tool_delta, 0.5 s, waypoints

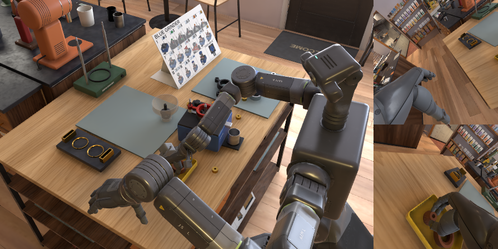R -86 1108 916, 0 100 0, -98 0 19, 20, tips 15 29 124, 24 65 125, 6 64 125, -10 42 56, -22 41 51. L -170 734 497, 0 100 0, 90 0 -44, 96, tips 15 12 123, 21 -106 124, 4 -106 125, -13 -107 122, -28 -104 102. Base. Camera 1142, -2 68 73, 100 2 0

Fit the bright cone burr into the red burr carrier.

R455477435500500515509t500495500i499504500m500504500r500499508l501499507 L500500500 B500500500
